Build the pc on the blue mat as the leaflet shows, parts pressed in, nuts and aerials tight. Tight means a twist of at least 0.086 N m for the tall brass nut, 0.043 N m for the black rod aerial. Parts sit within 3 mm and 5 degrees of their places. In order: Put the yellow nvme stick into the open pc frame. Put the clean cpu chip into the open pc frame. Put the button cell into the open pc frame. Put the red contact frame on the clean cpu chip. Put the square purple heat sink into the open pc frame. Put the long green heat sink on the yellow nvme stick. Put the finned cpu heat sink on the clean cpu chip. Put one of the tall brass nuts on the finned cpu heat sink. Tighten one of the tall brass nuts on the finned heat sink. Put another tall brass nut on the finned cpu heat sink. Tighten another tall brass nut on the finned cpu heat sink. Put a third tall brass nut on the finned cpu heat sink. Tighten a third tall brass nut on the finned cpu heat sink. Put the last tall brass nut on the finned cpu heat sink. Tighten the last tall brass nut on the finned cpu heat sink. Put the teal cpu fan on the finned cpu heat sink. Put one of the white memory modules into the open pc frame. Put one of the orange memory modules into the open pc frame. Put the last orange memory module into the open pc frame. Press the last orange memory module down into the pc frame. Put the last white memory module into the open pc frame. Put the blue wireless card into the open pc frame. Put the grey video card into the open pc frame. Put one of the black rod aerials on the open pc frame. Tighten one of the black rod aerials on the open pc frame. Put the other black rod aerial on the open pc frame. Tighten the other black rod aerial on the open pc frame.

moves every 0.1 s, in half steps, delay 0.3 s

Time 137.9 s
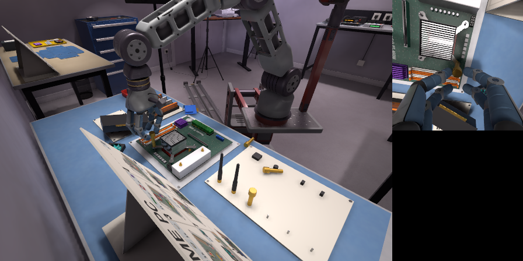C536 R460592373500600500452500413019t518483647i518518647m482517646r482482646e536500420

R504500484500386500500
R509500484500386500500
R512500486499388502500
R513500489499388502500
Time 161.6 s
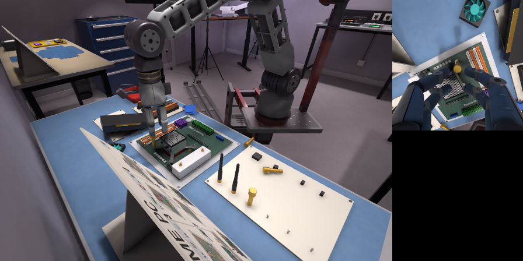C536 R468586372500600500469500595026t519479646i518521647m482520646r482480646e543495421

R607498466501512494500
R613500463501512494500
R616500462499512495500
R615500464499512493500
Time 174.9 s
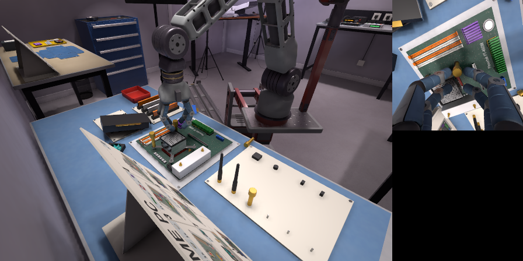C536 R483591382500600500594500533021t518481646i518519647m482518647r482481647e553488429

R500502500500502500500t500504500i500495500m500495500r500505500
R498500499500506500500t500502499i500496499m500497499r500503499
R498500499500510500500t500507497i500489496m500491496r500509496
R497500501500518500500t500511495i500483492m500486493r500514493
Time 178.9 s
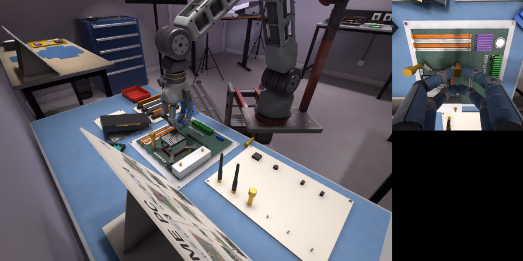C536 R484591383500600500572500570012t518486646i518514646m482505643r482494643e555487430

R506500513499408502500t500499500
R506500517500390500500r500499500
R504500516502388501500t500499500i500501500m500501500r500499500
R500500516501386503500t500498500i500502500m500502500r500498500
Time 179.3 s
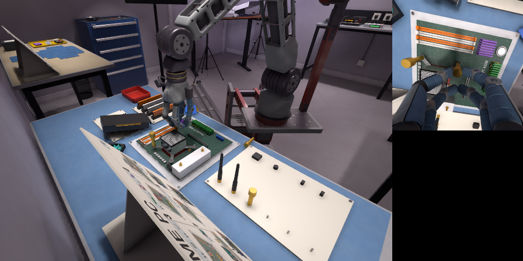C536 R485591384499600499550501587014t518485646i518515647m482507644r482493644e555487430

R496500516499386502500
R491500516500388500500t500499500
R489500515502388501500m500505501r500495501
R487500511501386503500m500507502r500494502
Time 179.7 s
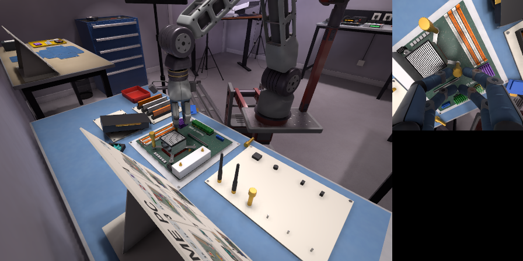C536 R485591388499600499469500595018t518483647i518517647m482508644r482491644e557486432

R484500507499386502500m500507502r500494502
R484500504500388500500m500505502r500496502
R483500502502388501500r500497501
R480500498501386503500
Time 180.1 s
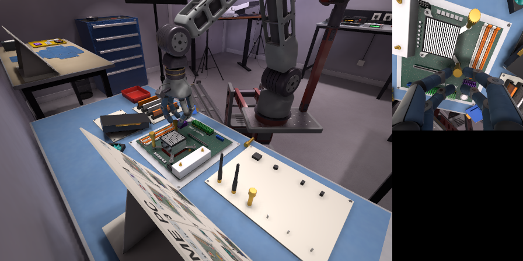C536 R483591391499600499409500541019t518482647i518518647m482513645r482486645e556486433

R482500495501386503500m500501500
R487500490500388500500
R489500487500388500500
R490500485502386501500
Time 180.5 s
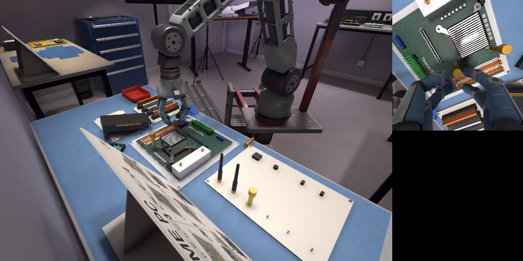C536 R479591391499600499409499460019t518482647i518518647m482517646r482483646e553487432

R493500484501386503500
R498502483499388502500
R501500482500388500500
R504500481502386501500
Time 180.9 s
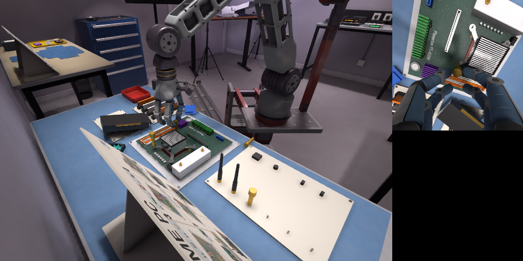C536 R477591388500600500469500405019t518482647i518518647m482517646r482483647e551488431

R507500483501386503500
R511500488499388502500
R514500492500388500500
R516500493500388500500
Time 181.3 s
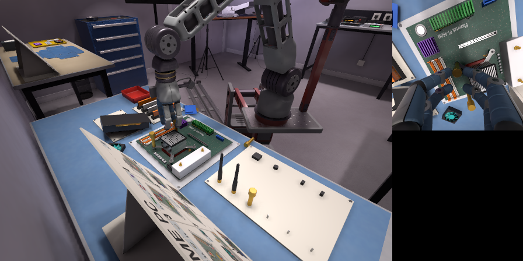C536 R477591384500600500550500413019t518482647i518518647m482517646r482483647e550489429

R517498494499386502500
R517498498499386502500
R515500502502394501500
R510500503502434501500
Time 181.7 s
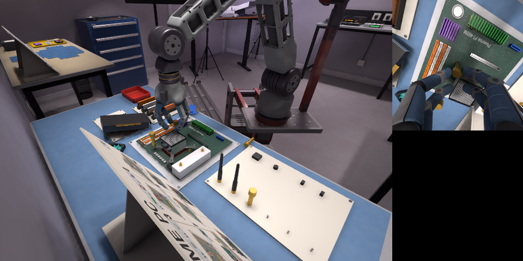C536 R480591382500600499598500478019t518482647i518518647m482517646r482483647e552489428

R503500502500476500500
R500500500
hold
Rt500502500i500498500m500499500r500502500
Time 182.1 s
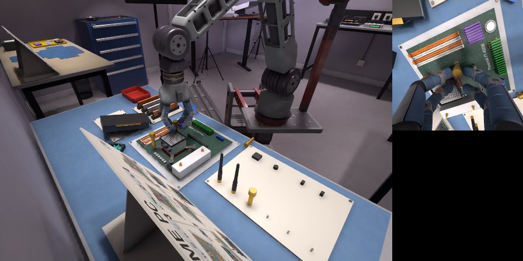C536 R483591382500600500593500538019t518482647i518518647m482517646r482483647e554488429

R500500500500502500500t500505500i500495500m500496500r500505500
Ri500495500
R500500500500504500500t501500500i500495500m500496500r500505500
Rt500503499i500496498m500498499r500503499
R500500500500506500500t500508496i500489495m500492496r500509496
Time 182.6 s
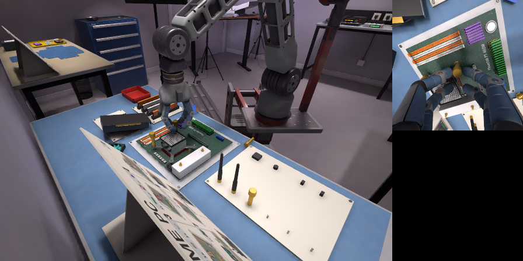C536 R483591382500600500593500538016t518484647i518516647m482516646r482484647e554488429

R498500499500510500500t500514494i500483492m500486493r500514493
R496500500500518500500t500514494i500482492m500486494r500514493
R494500499500532500500i500482492
R489500499500564500500r500509496
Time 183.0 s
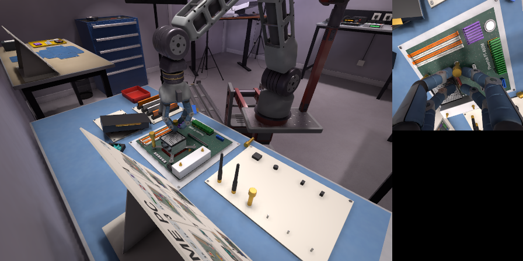C536 R483591382500600500594500535013t518485647i518514647m482511645r482490645e554488429

R486500501500594500500
R485500503500608500500
R485500505501610498500
R485500510501610498500
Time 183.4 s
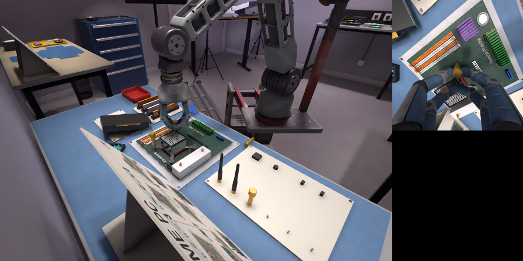C536 R481591382500600500600500508011t518486646i518514646m482506643r482495643e553488428

R489500512500612500500
R491500516500612500500
R493498517498610499500
R497500517498610499500
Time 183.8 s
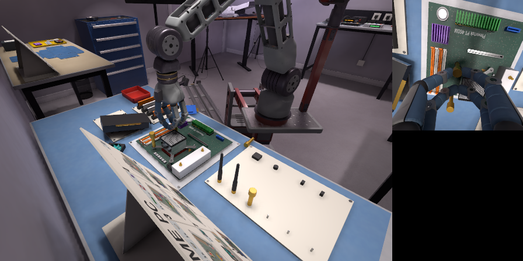C536 R478591383500600500575500434011t518486646i518514646m482506643r482495643e551489428

R502500517500610500500
R504498516501610498500
R507500516498612499500
R510500515498612499500
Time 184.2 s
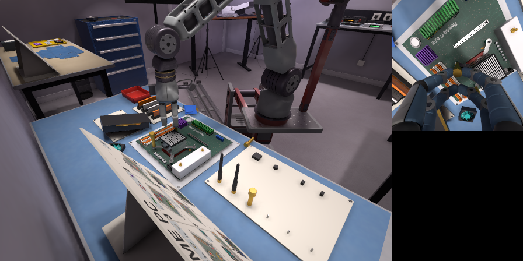C536 R477591386500600500503500400011t518486646i518514646m482506643r482495643e550489430

R514498512500610500500
R516498509501610498500
R516500504499610497500
R518500501498610499500
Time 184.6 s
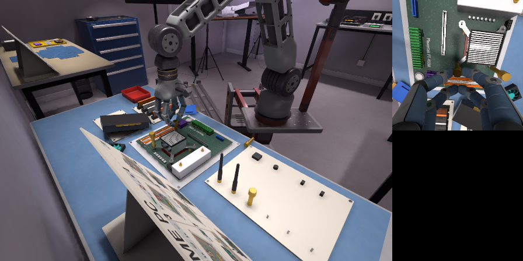C536 R478591390499600500429499430011t518486646i518514646m482506643r482495643e552488432

R517498498500612500500
R516498496500612500500
R514498492498610499500
R513500489498610499500
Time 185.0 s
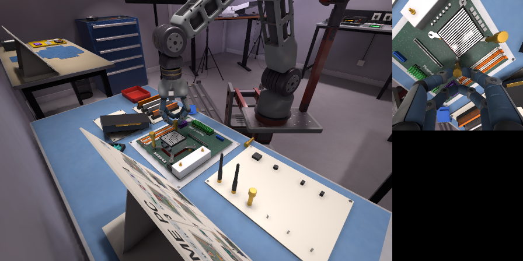C536 R481591391500600500400500504011t518486646i518514646m482506643r482495643e554486433

R511500485500610500500
R507498483500612500500
R504498484498612499500
R500500484498610499500
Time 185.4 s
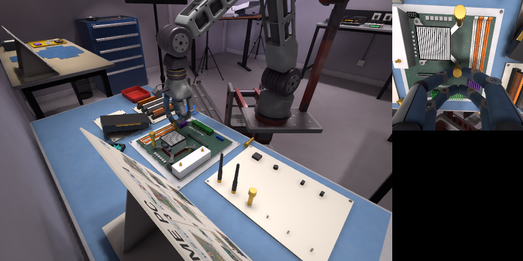C536 R485591390500600500435500576011t518486646i518514646m482506643r482495643e556486433

R498498483498610499500
R494498483500612500500
R492500486500604500500
R493500492500566500500
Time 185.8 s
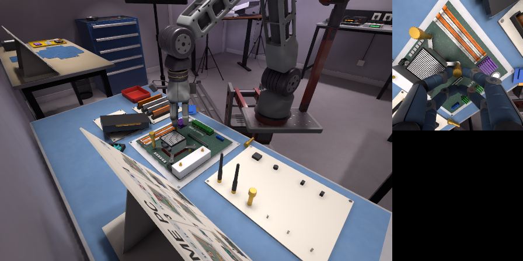C536 R486591386500600500510500599011t518486646i518514646m482506643r482495643e556486431

hold
hold
hold
R502498501500494500500t500506498i500490497m500495498r500505498
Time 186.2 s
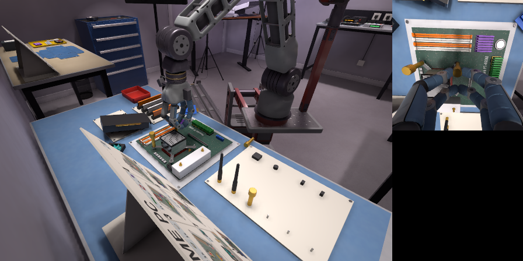C536 R484591383499600500571500570011t518486646i518514646m482506643r482495643e555487429

R502498504500482500500t500499500i500499500m500499500r500501500
R505500507500446500500i500501500m500501500r500499500
R506500513500408500500
R507500516500390500500t500500499i500501499m500501499r500499499
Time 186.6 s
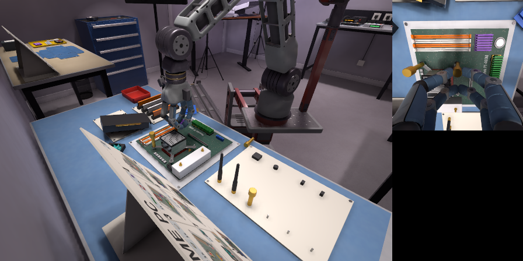C536 R484591383499600500571500570012t518486646i518514646m482506643r482495643e555487430

R503500518500388500500t500499500m500501500r500499500
R499500518500386500500t500498500i500502500m500502500r500498500
R496500516501386503500t500498500
R492500514501386503500t500499500i500501500m500502500r500498500
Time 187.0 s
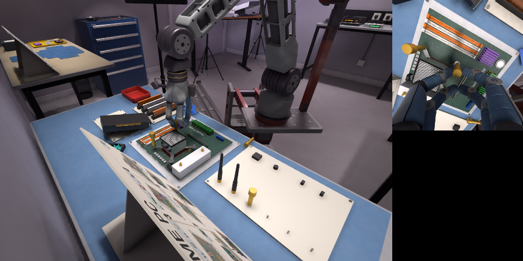C536 R486591386500600500522500598015t518484646i518516647m482508643r482493644e556486431

R489500515500386500500m500505502r500494502
R486500513500388500500m500506502r500493502
R484500507500388500500m500506502r500493502
R484500504502386501500
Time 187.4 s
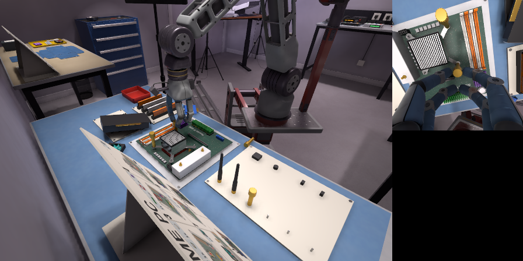C536 R485591389499600500442500581019t518482646i518517646m482510643r482491644e557486433

R483500502502386501500m500503501r500497501
R483500497499386502500
R483502493500386500500m500501501
R484500491502388501500
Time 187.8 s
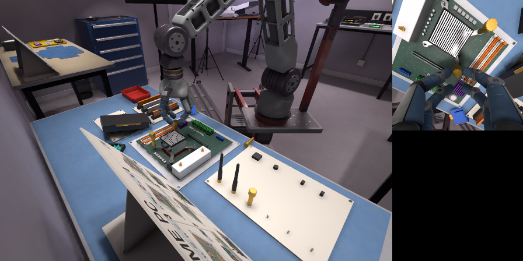C536 R482591391500600500401500511019t518482646i518517646m482516645r482484646e555486433

R488500489502388501500
R492498486499386502500
R494500483500386500500
R497500482500386500500
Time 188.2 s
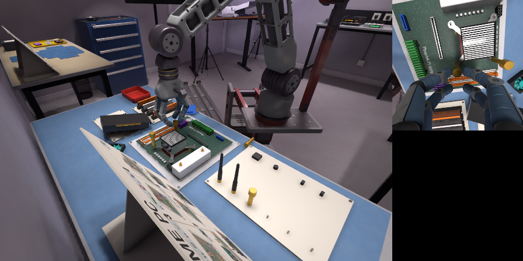C536 R478591390500600500425500434019t518482646i518517646m482518646r482483646e552488431

R501502482500386500500
R504500484499388502500
R509500484501388503500
R511500485502386501500
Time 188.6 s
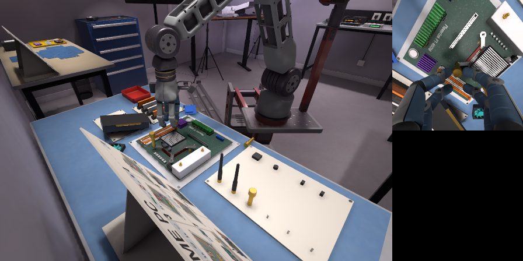C536 R477591386500600500500500400019t518482646i518517646m482518647r482483646e550489430

R513500489500386500500
R514500492500388500500
R516498496499388502500
R517500498500386500500
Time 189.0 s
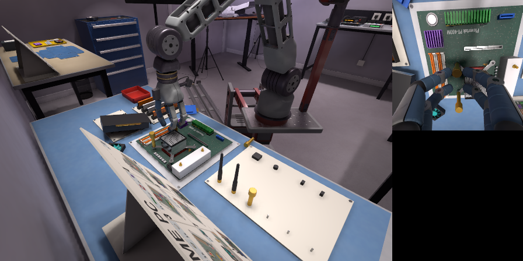C536 R478591383499600500574501433019t518482646i518517646m482518647r482483646e551489428

R517500503502394501500
R511502501502434501500
R503500502500476500500
hold
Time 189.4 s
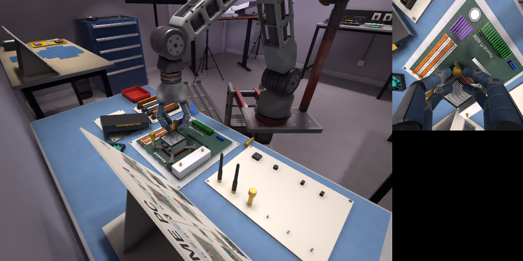C536 R482591382500600500600500510019t518482646i518517646m482518647r482483646e553488428

hold
R500498500t500502500i500499500m500498500r500501500
Rt500505500i500496500m500495500r500504500
Rm500495500
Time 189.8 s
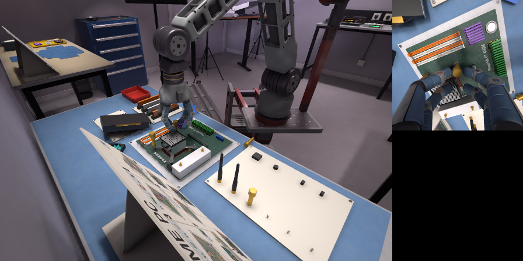C536 R483591382500600500592500539019t518482646i518517646m482518647r482483646e554488429

R500500500500502500500t501500500i500496500m500495500r500504500
R500500500500506500500t500502500i500499500m500499500r500501500
R498500499500510500500t500507497i500492497m500493497r500506497
R496500500498520499500t500512495i500486494m500487494r500513494
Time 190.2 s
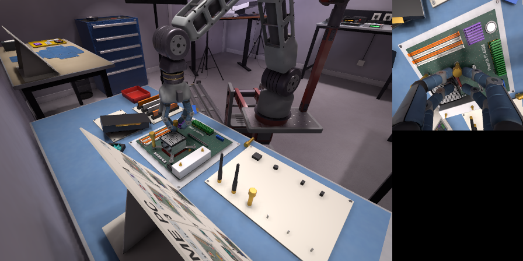C536 R483591382500600500592500538014t518485647i518515647m482514647r482485646e554488429

R494500499498534499500t500514494i500482492m500484492r500516493
R491500500500564500500r500511495
R487500499500592500500i500482492m500490495
R485500503500606500500
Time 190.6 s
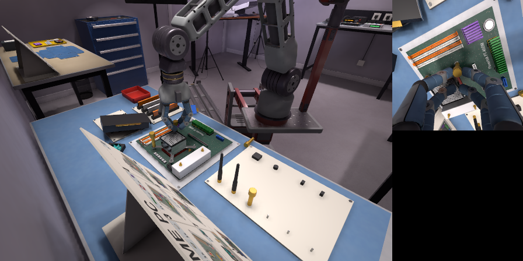C536 R482591382500600500595500530012t518486646i518514646m482507644r482492644e553488429

R485500505501610498500
R485500510501612498500
R487500511500612500500
R489500515498610499500
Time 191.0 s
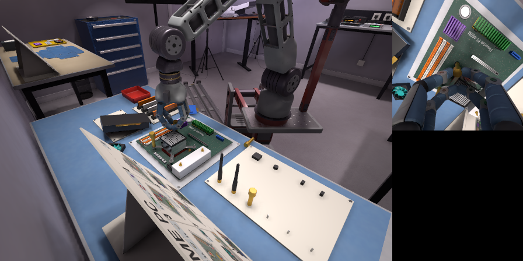C536 R480591382500600499596500471011t518486646i518514646m482505643r482494643e552489428

R493500517498610499500
R497500517501612498500
R500500516501610498500
R504500516500610500500
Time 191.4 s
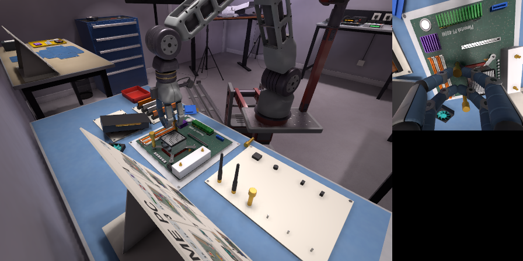C536 R477591385500600500544500410011t518486646i518514646m482505643r482494643e550489429

R507498516500610500500
R510500515498612499500
R512500511498612499500
R514498508499610497500
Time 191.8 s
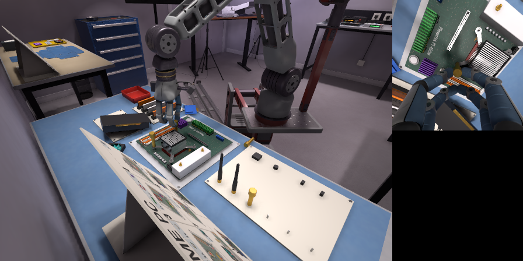C536 R477591388500600500464500407011t518486646i518514646m482505643r482494643e551488430

R516498504501610498500
R517500503500610500500
R516500500500610500500
R516498496498612499500
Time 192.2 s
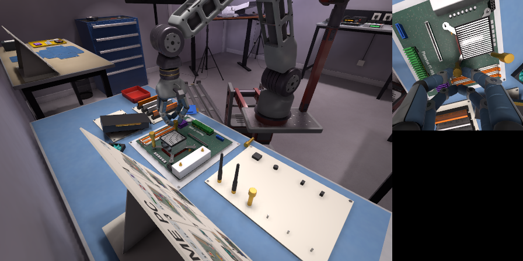C536 R479591391500600500407500462011t518486646i518514646m482505643r482494643e553487432

R516498493498612499500
R513500489499610497500
R511498488501610498500
R508500486500610500500
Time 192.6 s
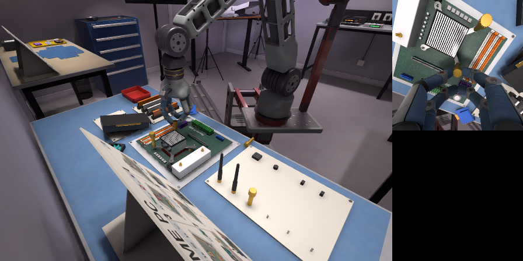C536 R483591391500600500409500542011t518486646i518514646m482505643r482494643e556486433

R504500484500612500500
R501498482498612499500
R498500483498610499500
R496500484500610500500
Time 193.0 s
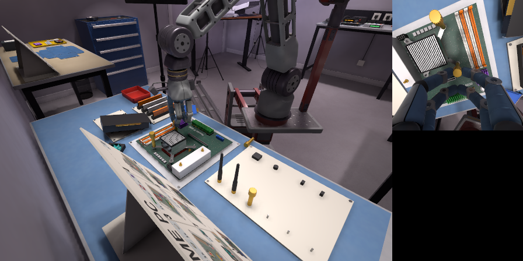C536 R485591388500600500468500595011t518486646i518514646m482505643r482494643e557486432

R492498486501604498500
R495500493500566500500
R498500499500524500500
R500500500500504500500
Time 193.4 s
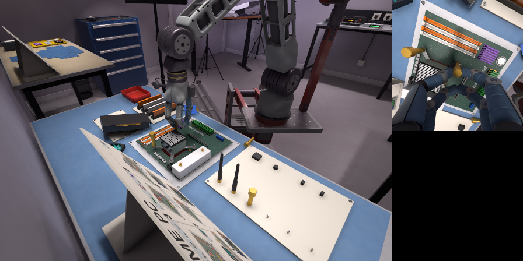C536 R485591384500600500548500588011t518486646i518514646m482505643r482494643e556486430

hold
Rt500510496i500486495m500493497r500507497
R502500501500494500500t500503499i500495498m500497499r500502499
R501500503500482500500t500499500i500501500m500501500r500499500
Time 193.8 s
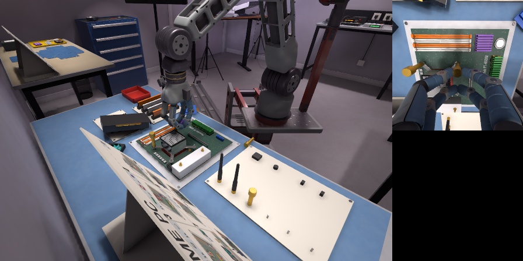C536 R484591383500600500571500570011t518486646i518514646m482505643r482494643e555487430

R505500507500446500500
R506500513500408500500t500499500m500501500
R507500516500390500500i500501500m500501500r500499500
R503500518499388502500t500498500i500502500m500502500r500498500
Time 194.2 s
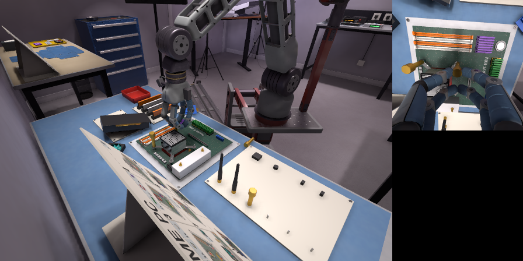C536 R485591384500600500563500577014t518485647i518515646m482506644r482492643e555487430

R499498518499388502500
R496498516502388501500
R492502514502386501500m500505502r500496502
R488502514500386500500m500507502r500494502
